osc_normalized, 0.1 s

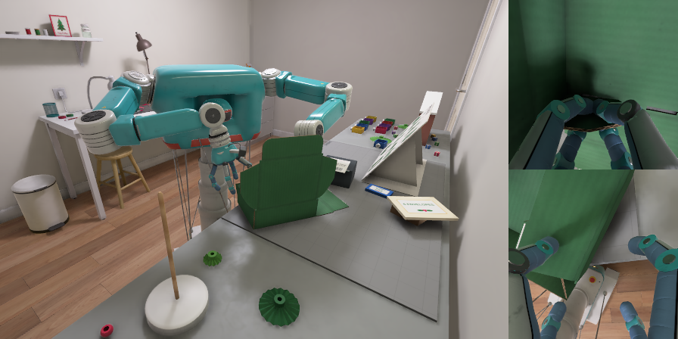R 443 -50 96, 19 23 -95, -39 -88 -29, 91, tips 0 -52 123, 52 0 123, 0 52 123, -53 0 123. L 543 160 41, 24 -5 -97, -68 -72 -13, 1, tips 0 7 122, 7 0 122, 0 -7 122, -7 0 123. Base. Camera 1085 -283 464, -82 38 -43, 42 91 2

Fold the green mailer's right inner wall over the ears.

[0.000, 0.000, 0.000, 0.000, 0.000, 0.000, -0.53, 0.000, 0.000, 0.000, 0.000, 0.000, 0.000, 0.000, 0.000, 0.000, 0.000, 0.000, 0.000, 0.000, 0.000, 0.000, 0.000, 0.000, 0.000, 1.00, 0.000, 0.000, 0.000, 0.000, 0.000, 0.000, 0.000, 0.000, 0.000, 0.000, 0.000, 0.000, 0.000, 0.000, 0.000]
